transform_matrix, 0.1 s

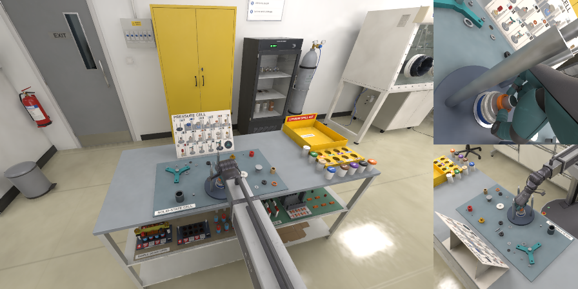R 701 184 67, 9 -15 -98, 93 35 3, 8, tips 18 27 104, 18 68 106, 7 33 77, -8 29 70, -17 31 62. Base. Camera 42 176 757, 82 4 -57, 5 -100 0
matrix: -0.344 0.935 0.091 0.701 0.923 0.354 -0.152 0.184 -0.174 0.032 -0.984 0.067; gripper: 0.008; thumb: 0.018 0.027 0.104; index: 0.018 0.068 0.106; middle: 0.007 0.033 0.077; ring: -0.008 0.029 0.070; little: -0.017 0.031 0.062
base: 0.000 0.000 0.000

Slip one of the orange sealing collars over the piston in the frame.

matrix: -0.344 0.935 0.091 0.701 0.923 0.354 -0.152 0.184 -0.174 0.032 -0.984 0.062; gripper: 0.000; thumb: 0.018 0.031 0.103; index: 0.018 0.065 0.105; middle: 0.007 0.034 0.077; ring: -0.008 0.029 0.069; little: -0.016 0.031 0.063
